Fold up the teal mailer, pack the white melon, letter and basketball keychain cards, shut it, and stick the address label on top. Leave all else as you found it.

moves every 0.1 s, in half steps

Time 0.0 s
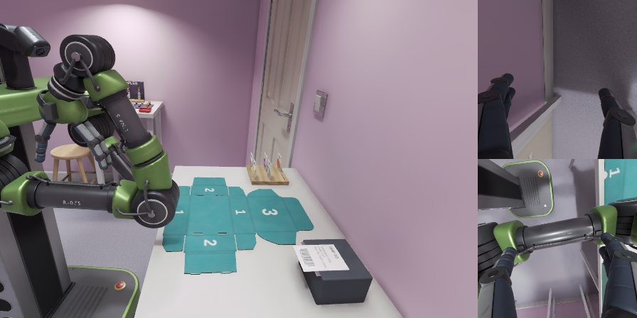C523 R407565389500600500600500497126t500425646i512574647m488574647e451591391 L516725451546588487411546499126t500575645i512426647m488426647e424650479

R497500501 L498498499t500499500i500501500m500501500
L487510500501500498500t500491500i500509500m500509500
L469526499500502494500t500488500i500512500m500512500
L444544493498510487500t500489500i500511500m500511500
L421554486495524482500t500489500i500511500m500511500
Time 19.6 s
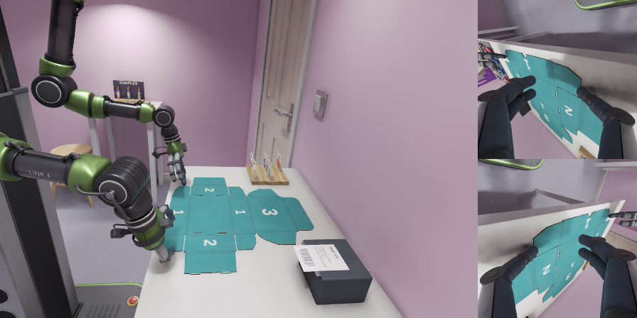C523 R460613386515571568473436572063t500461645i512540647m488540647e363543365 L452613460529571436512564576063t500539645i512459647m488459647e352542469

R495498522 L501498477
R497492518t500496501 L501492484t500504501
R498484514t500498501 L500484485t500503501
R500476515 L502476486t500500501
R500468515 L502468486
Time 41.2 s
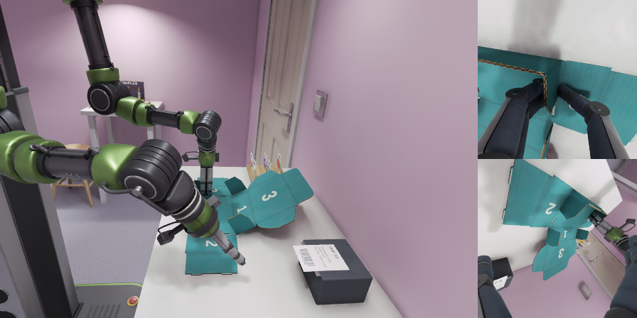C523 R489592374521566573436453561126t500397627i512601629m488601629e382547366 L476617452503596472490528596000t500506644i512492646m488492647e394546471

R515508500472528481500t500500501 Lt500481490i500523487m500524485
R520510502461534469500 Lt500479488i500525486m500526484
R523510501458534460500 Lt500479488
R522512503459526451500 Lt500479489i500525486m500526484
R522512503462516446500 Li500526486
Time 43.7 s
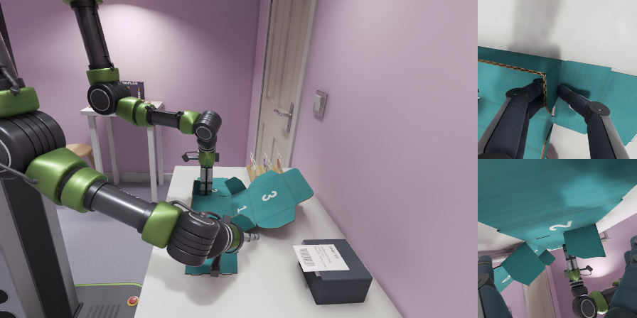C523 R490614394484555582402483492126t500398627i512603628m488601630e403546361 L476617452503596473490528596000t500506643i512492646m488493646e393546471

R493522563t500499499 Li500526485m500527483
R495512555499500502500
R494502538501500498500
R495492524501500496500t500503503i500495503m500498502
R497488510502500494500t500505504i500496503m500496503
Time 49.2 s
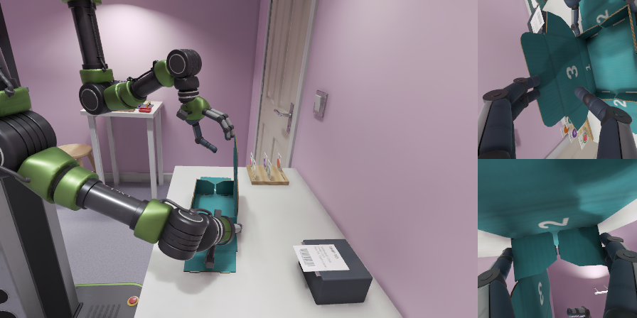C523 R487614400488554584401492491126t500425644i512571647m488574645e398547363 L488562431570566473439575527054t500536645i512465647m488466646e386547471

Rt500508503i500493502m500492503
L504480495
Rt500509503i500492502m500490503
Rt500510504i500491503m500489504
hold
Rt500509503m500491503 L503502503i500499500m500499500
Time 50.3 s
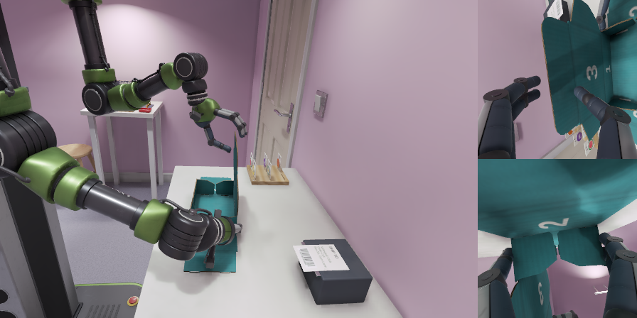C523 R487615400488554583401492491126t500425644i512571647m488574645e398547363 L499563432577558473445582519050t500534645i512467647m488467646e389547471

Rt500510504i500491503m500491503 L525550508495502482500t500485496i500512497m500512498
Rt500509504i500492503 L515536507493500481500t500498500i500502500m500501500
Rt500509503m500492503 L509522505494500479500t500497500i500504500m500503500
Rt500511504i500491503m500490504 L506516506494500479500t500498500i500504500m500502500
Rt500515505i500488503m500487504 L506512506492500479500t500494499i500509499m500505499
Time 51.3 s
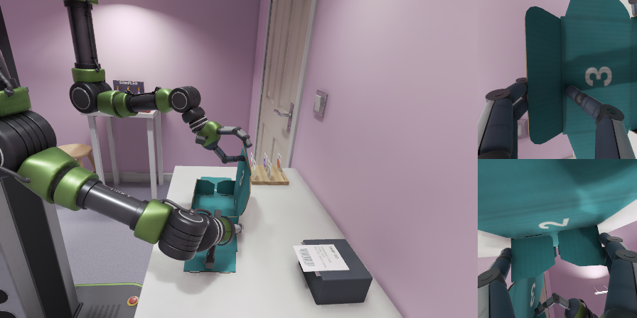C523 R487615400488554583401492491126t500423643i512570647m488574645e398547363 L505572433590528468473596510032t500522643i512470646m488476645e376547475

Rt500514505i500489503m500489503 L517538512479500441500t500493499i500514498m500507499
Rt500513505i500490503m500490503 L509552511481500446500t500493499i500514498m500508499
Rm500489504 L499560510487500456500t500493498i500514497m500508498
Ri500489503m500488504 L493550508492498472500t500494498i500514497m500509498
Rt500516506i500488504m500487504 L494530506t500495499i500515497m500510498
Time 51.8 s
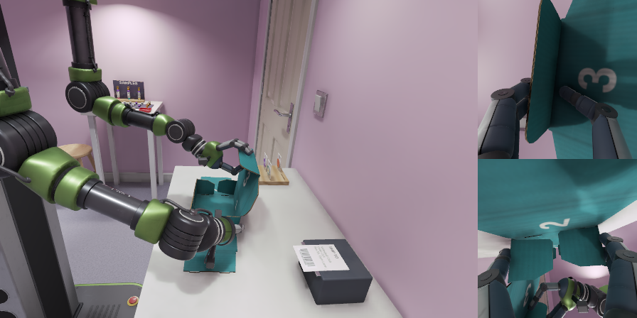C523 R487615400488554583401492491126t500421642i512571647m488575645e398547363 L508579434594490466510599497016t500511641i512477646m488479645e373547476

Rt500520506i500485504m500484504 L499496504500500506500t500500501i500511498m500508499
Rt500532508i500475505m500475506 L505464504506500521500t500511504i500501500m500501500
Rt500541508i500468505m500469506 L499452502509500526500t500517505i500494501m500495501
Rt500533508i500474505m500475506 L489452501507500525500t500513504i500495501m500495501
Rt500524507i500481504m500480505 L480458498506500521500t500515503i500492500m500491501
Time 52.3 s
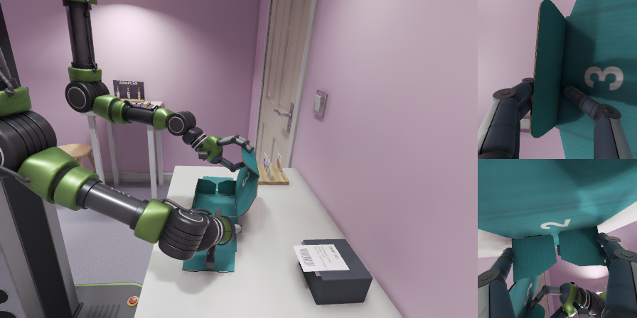C523 R487615400488554583401492491126t500425644i512568648m488574645e398547363 L508575435594498466502600500024t500519644i512477647m488479646e373547476

Rt500515504i500495501m500485504 L471462497507500519500i500495499m500496500
Rt500511504i500499501m500489504 L459466504506500514500t500513500i500493499m500493500
Rt500508503i500503500m500491503 L444470512505500512500i500498500m500497500
Rt500506503i500505499m500492503 L423470524t500511499i500495500m500494500
L407476536503502505500t500508499i500496500m500494500
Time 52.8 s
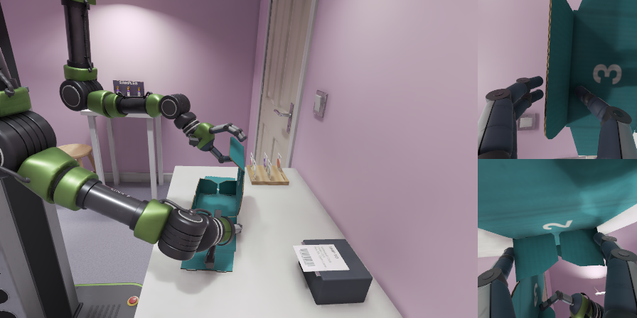C523 R487615400489554583401492492126t500427645i512564649m488575645e398547363 L500568436594511467490599504050t500537646i512470646m488471647e366546478

Rt500509503i500502499m500486504 L405500543515516505500t500501500i500496500m500495500
Rt500512504i500497501m500484505 L410526547527534506500t500497500i500497500m500496500
Rt500516504i500493501m500482504 L421548553537548509500t500495500
Rt500515504 L430556558541554511500t500498500i500498500m500498500
Rt500514504i500496501m500482505 L442558570543556511500i500498500
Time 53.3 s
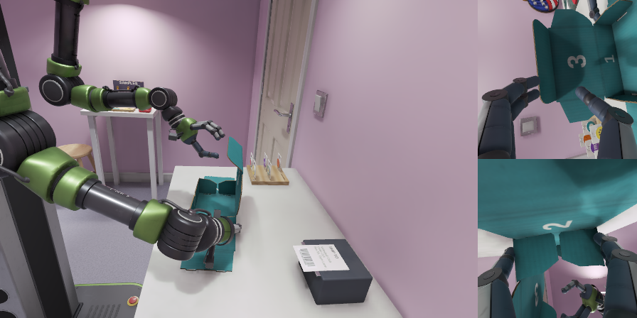C523 R486615400489554583401492491125t500427645i512564649m488574645e398547363 L484572445586520453488597520055t500537645i512466646m488465647e352543476

Rt500512503i500499500m500487504 L455558582543556511500t500501500i500497500m500498500
Rt500509503i500502500m500489504 L473558599543558511500
Rt500507502i500503499m500490503 L489558610544558512500t500502500i500498500m500497500
Rt500506502i500503499m500490503 L503558618544558512500
Rt500505502i500503499m500491503 L513562619544556512500t500502500i500498500m500497500
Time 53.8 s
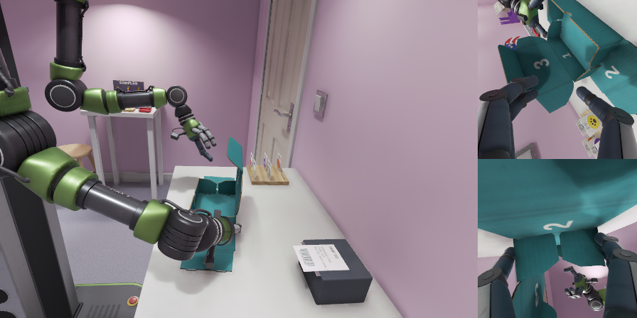C523 R487615401489554583401492491126t500427645i512565648m488575645e398547363 L478586464558545432497584554059t500539645i512463646m488462647e363545469

Ri500503499 L516566610544556512500t500502500
Rt500504502 L514572595544556512500t500503500i500497500m500497500
Rt500505502 L509592578539548510500
Rt500507503i500499501m500489504 L504604562531538508500
Rt500509503i500497501m500487504 L498586539522524505500
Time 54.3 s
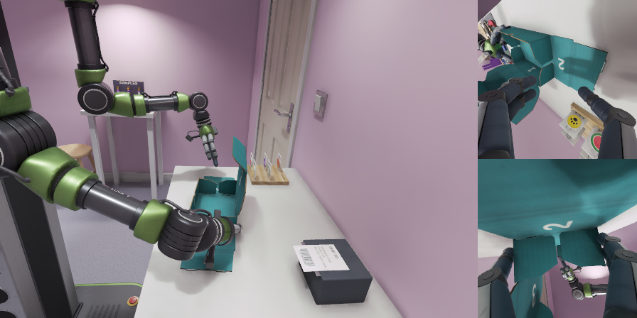C523 R487615401489554583401492491126t500425644i512568648m488576645e398547363 L480602483530567432515567572065t500542645i512460646m488459646e381547474

Rt500510503i500496501
Rt500511504i500493502m500485505 L498520508
hold
Rt500509503i500495501m500488504
Ri500497501m500487504
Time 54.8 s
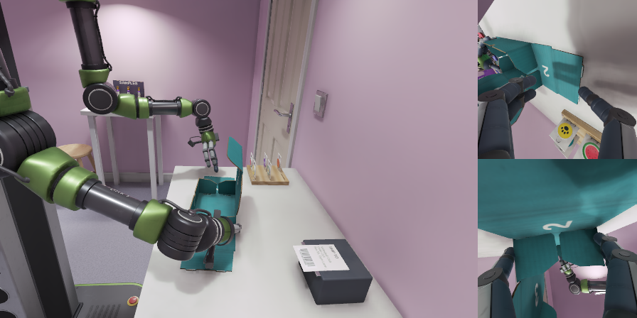C523 R486615400489554583401492491126t500427645i512564649m488575645e398547363 L480609486526570434518564575065t500542645i512460646m488459646e384547475

Rt500510503i500496501m500486504
hold
Ri500497501m500487504
Rt500509503m500488504
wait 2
L513504500500506500500
L525512500499510502500
L525522495
L516530490500506500500
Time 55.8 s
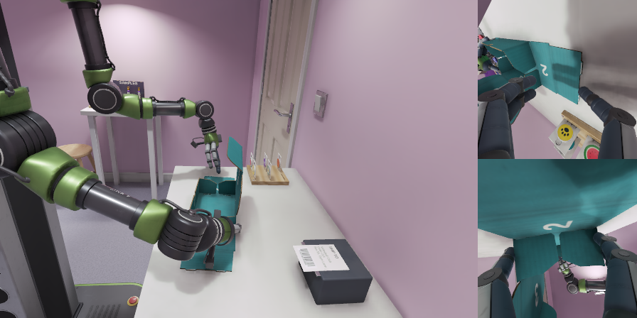C523 R486615400488554583401492491125t500427645i512564649m488575645e398547363 L483610485523571433520564574065t500542645i512460646m488459646e387547477

L504524480
L500514473
L498508466
Rt500510503i500496501 L499506464t500504501
L496498472
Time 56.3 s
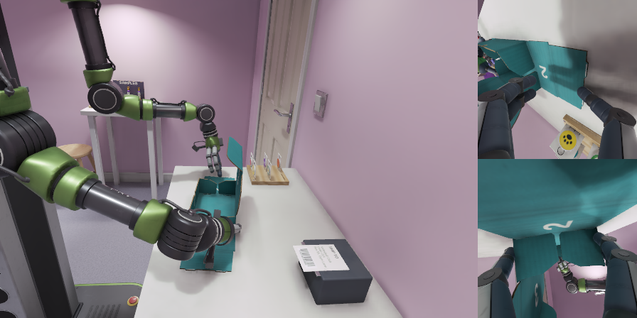C523 R486615400488554583401492491125t500427645i512564649m488575645e398547363 L484613482523571434522562575064t500541645i512460646m488459646e387547476

L497494476t500503501
L498488480t500501501
L499480483
L499472483t500495501
L497464482t500492501
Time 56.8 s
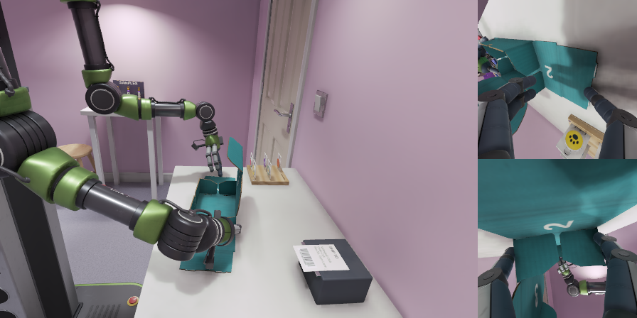C523 R487615400489554583401492492125t500428645i512564649m488575645e398547363 L484610479523572434521562575075t500551645i512460646m488459646e386547476

Rt500509503i500497501m500488503 L497460476t500489501
L497458470t500486500
L498460460t500484500
Rt500508502i500497500m500490503 L498466451t500482500
Ri500498500m500491503 L497480442491502501500t500481500
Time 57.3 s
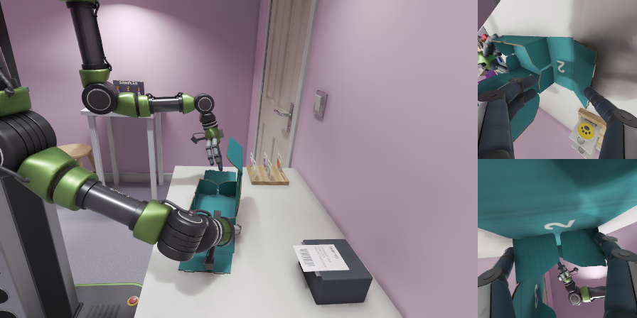C523 R486615400488554583401492491126t500428645i512565649m488577644e398547363 L484601475523572435521561576073t500550645i512460646m488459646e384547475

Rt500507502 L495498442485504502500t500481500
Rt500505502i500499500m500491503 L496528465482506503500t500483499
Rt500503502i500501500 L498552499480506502500t500493500
Rt500503502i500502500m500492504 L500564521483504501500t500501501
Rt500505502i500500501m500488504 L499562523485504500500t500504501
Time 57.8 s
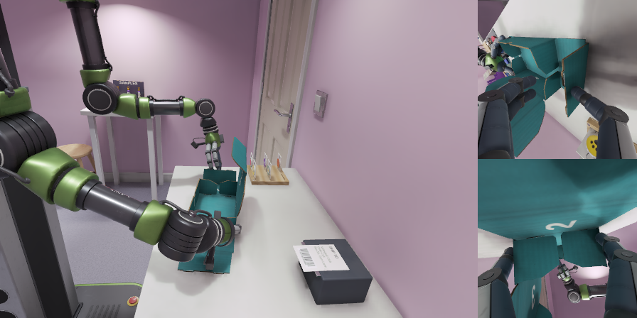C523 R486615400488554583401492491126t500427645i512567648m488578644e398547363 L484606470521567428523568570053t500530645i512460646m488459646e386547475

Rt500515504i500490502m500480506 L497542503487502500500t500507501
Rt500528505i500478503m500470507 L496516486489502501500t500507500
Rt500536505i500472503m500464507 L497484476485504500500t500507500
Rt500531505i500477503m500470507 L499460477479508500500t500505500
Rt500523504i500482503m500475506 L500442475469512499500t500503500
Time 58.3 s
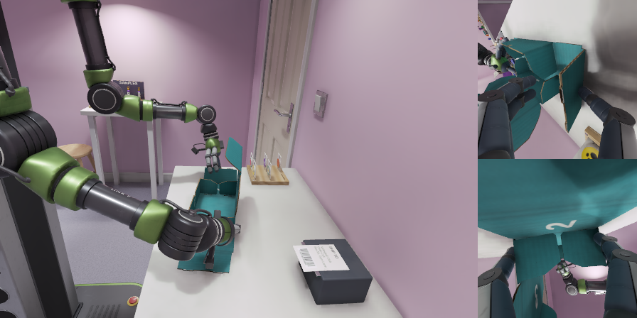C523 R486615400488554583401492491123t500430646i512564649m488576644e398547363 L484609470519561423524573564065t500541645i512460646m488459646e388547476

Rt500514503i500487502m500481505 L498434472458514499500
Rt500509502i500494501m500486504 L498436466450516499500
Rt500507502i500498500m500488503 L498442460444518499500
Rt500505502i500501500m500490503 L498456451442520499500t500495501
Rt500504502i500502499m500491503 L498470447444520499500
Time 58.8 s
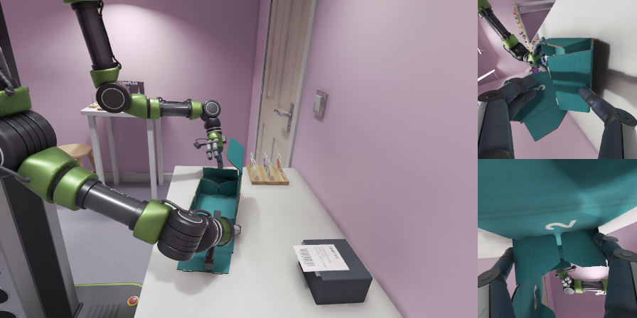C523 R486615400488554583401492491125t500428645i512564649m488577644e398547363 L484597464511537408529588538066t500542645i512460646m488459646e394546479

Rt500504502i500503500 L496484459458514501500
Rt500504502i500504499 Lt500504501
Rt500504501 L495496490487504500500t500506501
Ri500503499 Lt500507501
Rt500504501m500491503 L497500497t500507500
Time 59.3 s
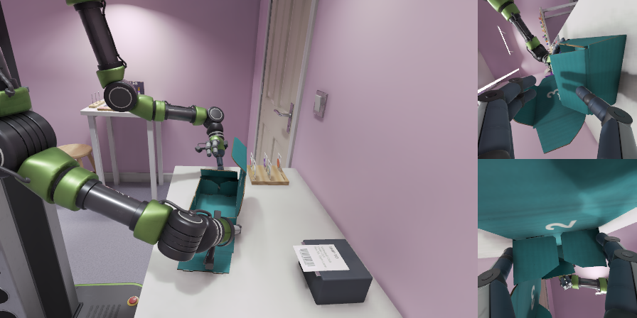C523 R486615400488554583401492491126t500427644i512567648m488577643e398547363 L484593458504515401531594516061t500538646i512460646m488459646e398545481

Lt500508500
Rt500503502i500502499m500492503 L499506497
L499528496496504501500
L500552492496508501500t500502500
Rm500491504 L498560485508504502500t500496499i500504500m500504500
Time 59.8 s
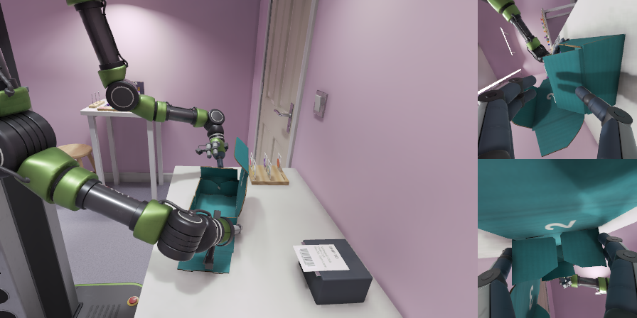C523 R486615400488554583401492492126t500425644i512569647m488577644e398547363 L484595458503513401532594513057t500534645i512460646m488459646e400545482

Rt500506502i500499500m500490504 L494558479524498503500t500504500
Rt500507502i500498501m500489504 L493538477542490501500t500504500
R497500501t500510503i500495502m500485505 L489524474555484498500t500503501m500503500
Rt500519505i500487503m500476506 L488514471561482498500
Rt500532506i500476504m500466507 L492508472563480499500m500501500
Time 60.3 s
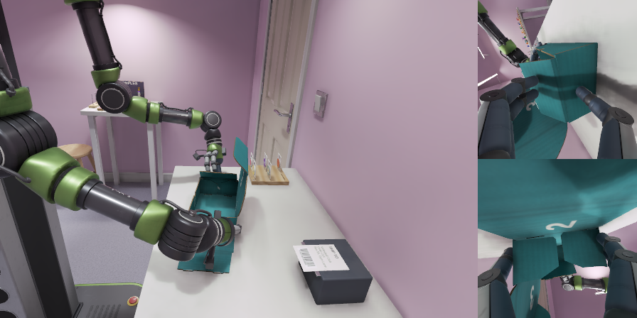C523 R486615400488554583401492491126t500428645i512566648m488577644e398547363 L483605454508539408530587539058t500538645i512463646m488464647e392546477

Rm500469507 L493506475564480497500t500492499i500505499m500505499
Rt500521504i500488502m500476506 L496506478564478497500t500493499i500504500m500504500
Rt500512504i500493502m500482506 L496508478562478496500i500504500m500503500
Rt500508503i500497501m500485505 L498508480561480498500t500497500
Rt500506502i500499500m500487504 L498508485558482497500i500503500
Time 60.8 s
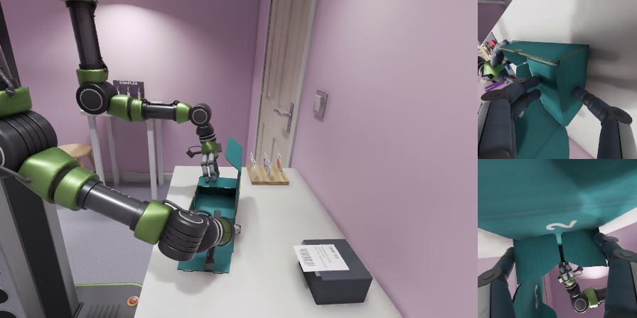C523 R486615400488554583401492491125t500429645i512564649m488577644e398547363 L483607451520573435523561575051t500534645i512466646m488467646e381547474

Rt500504502i500501500m500488504 L499510489551482497500
Rt500504501i500503499m500489503 L500510494545484497500t500495500i500505500m500503500
Rt500503501i500503499m500490503 L501510496539486497500t500495500
Rt500503501i500503499m500491503 L502508501530490497500t500495500i500505500m500503500
Ri500503499 L501506503521492498500t500495500i500505500m500503500
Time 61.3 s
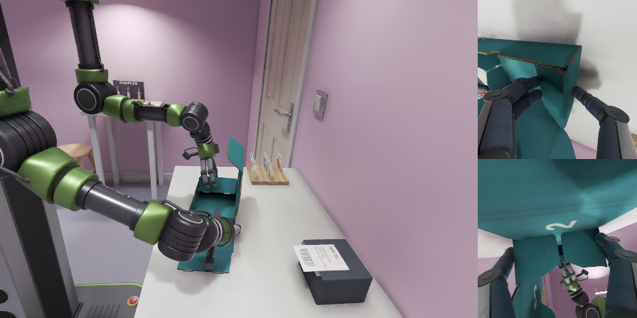C523 R486615400488554583401492491126t500428645i512566648m488577643e398547363 L483609450527588461516536592045t500531645i512468646m488470646e381547474

Rt500503501 L500504506517494499500i500506500m500503500
Rt500503501i500502499 L500504506513496498500t500496500m500503500
Rt500503501i500502500 L498504506509496497500i500507499m500503499
L498502506504494495500t500496499m500503499
Ri500501500 L498502506502492494500i500506499m500503499
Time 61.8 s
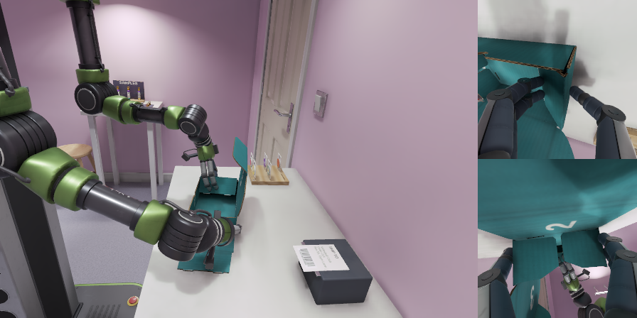C523 R486615400488554583401492491126t500426644i512570647m488577643e398547363 L483610451529591470513527595036t500527645i512472646m488474646e381547473

L498500506500492492500
Rm500490504 L498500506500492492500t500497500
L497500503500492492500i500504500m500502501
L497500503500492492500i500505500
L499500504500492492500i500506499m500502500
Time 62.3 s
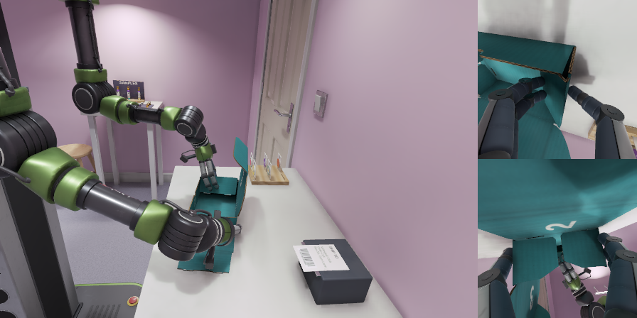C523 R486615401488554583401492491126t500426644i512570647m488577644e398547363 L483611452536589472509527596033t500525645i512474646m488476646e379547474

Rt500505502i500499500m500489504 L498500506500492494500t500497500i500507499m500502500
L498502506500492494500
Lm500502500
L499500504499496496500t500497500i500508499
L499500502
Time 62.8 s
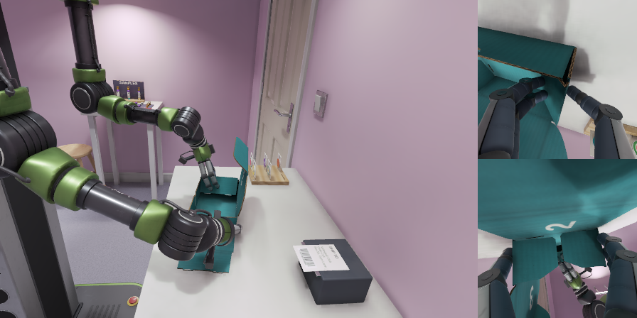C523 R486615401488554583401491491126t500425644i512568647m488577644e398547363 L483611452540588473506527596029t500522645i512474647m488478646e377547475

hold
Rt500505502i500501500m500490503 Lt500498499i500508498
Lm500501500
hold
hold
Ri500499500m500490504 L497504501i500508498
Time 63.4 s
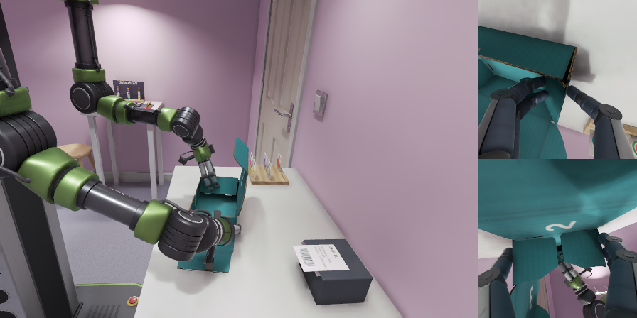C523 R486615401488554583401492491126t500425644i512570647m488576644e398547363 L483611452541587473505527596028t500522645i512475647m488479646e377547475

L497508501
Rt500506502m500489504 L497512501m500501499
L497516501t500497499i500509498m500503499
L497516501t500496499i500509498m500504499
L497514501t500496499i500508498m500504499
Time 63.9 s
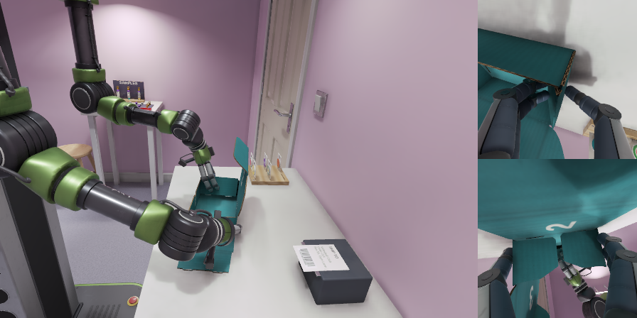C523 R486615401488554583401491491126t500426644i512568647m488576644e398547363 L483613453541587473505527596022t500519644i512480645m488481645e377547475

Rt500505502m500490503 L497514501t500495499i500507498m500504499
L498516499t500495499m500505499
Ri500501500 L498518499t500495499i500507498m500505499
Rt500505502m500491503 L498520499t500494499i500508499m500506499
Lt500493499i500508499m500506499
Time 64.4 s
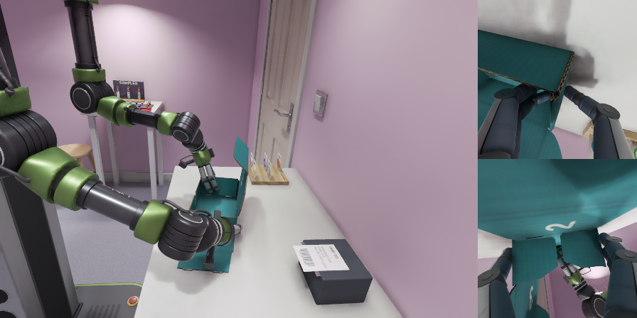C523 R486615401488554583401492491126t500425644i512569647m488576644e398547363 L483615453541587473505527596017t500517643i512482645m488483645e378547475

L498516499t500493498i500508498m500507498
Rt500506502i500499500m500490503 Lt500492498i500508498m500508498
hold
Rm500489504 Lt500492498i500509498m500508498
Lt500491497i500509497m500509497
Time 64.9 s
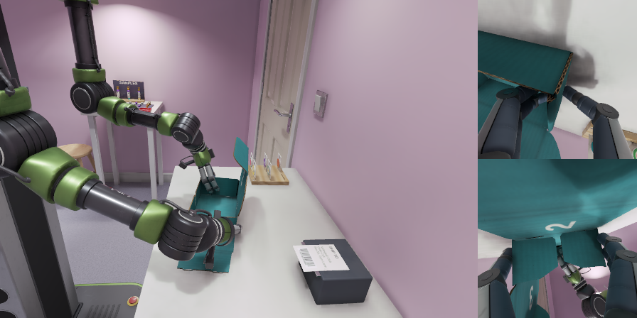C523 R486615401488554583401492491126t500425644i512568647m488576644e398547363 L483615453542587474505527596014t500515643i512484645m488484645e378547475

Rt500505502m500490504
Lt500490497i500510497m500510497
Ri500501500m500491503
Lt500489496m500511496
Lt500488495i500510496
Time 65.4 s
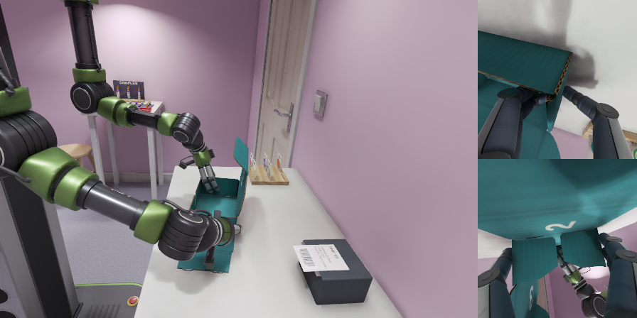C523 R486615401488554583401491491126t500425644i512569647m488576644e398547363 L483615453542587474505527596013t500515643i512485644m488485644e378547475

Ri500499500m500490503
Rt500506502 Lt500487495i500511496m500512496
hold
Lt500486495i500512496m500513495
Rt500505502
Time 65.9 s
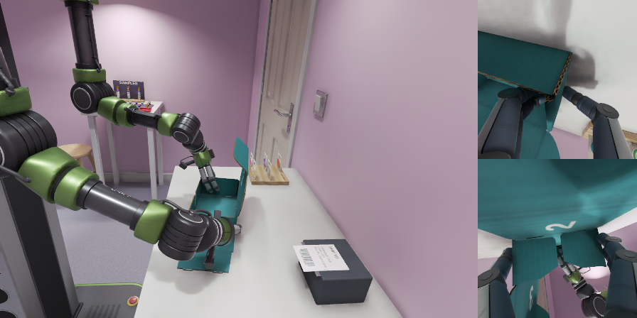C523 R486615401488554583401492491126t500426644i512568647m488576644e398547363 L484615453541587474505527596011t500514642i512486644m488486644e378547474

Ri500501500m500491503 Lt500485494i500513495m500514494
hold
Rt500504502 Lt500483493i500514494m500515494
Ri500501500 L497510497
L497512497t500482492m500516493
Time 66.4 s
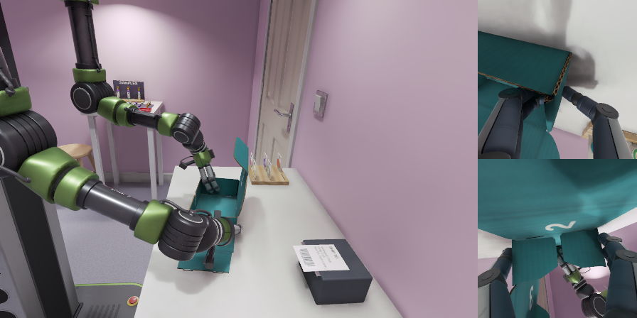C523 R486615401488554583401492491126t500425644i512570647m488576644e398547363 L484615453541587474505526596010t500513642i512487644m488487644e378547474

Rt500506502i500499500m500490503 L497516497t500482492i500515494
Rt500508503i500497501m500488504 L499516497t500482492i500515493m500517492
Rt500509503i500496501m500487504 L499518497
Rt500508503m500488504 L499520497
Ri500499500 L499520497t500481490i500514494m500515494
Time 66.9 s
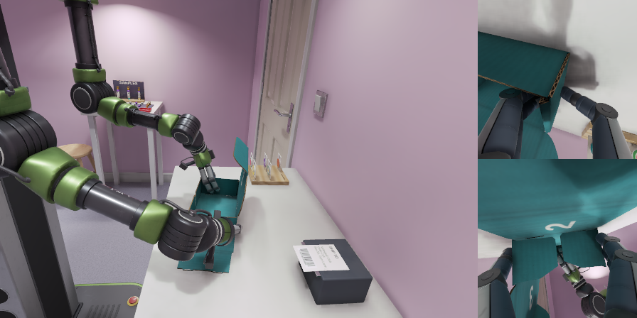C523 R486615400488554583401492491126t500425644i512566648m488576644e398547363 L484616454542587474505527596006t500511640i512489643m488488643e378547474

Rt500507502m500489504 L499522497
Rt500506502i500502500
Rm500490504
Rt500505502i500502499 Lt500484493
Rm500490503
Rt500506503i500499500m500489504
hold
R500500500t500505502m500492503
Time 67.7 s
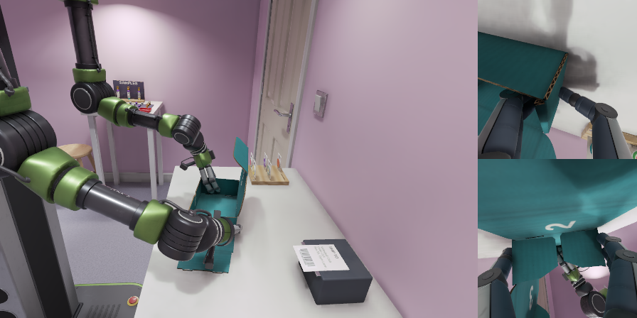C523 R486615400488554583401492491126t500425644i512568647m488576644e398547363 L484617454542587473506527596003t500509639i512490642m488488643e378547474

R501498498t500502500i500501500m500497501
R499498496t500499500i500502500m500501500
R500496492t500497500i500504500m500503500
R500492487t500496499i500505499m500504499
R498478479t500496499i500504499
R496462467t500499500i500503499m500501500
R494450460t500501501i500503499m500498501
